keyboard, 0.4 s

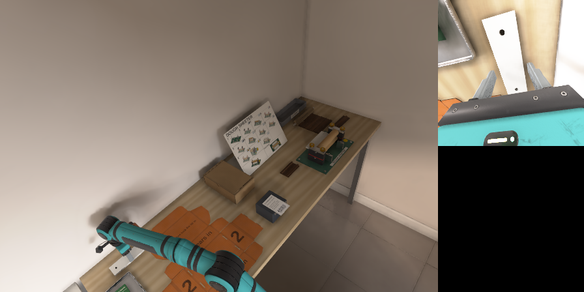R -609 1233 716, 0 100 0, -72 0 69, 67. Base. Camera 1269, -8 64 76, 99 13 0

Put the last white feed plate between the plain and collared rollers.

> a1 f19
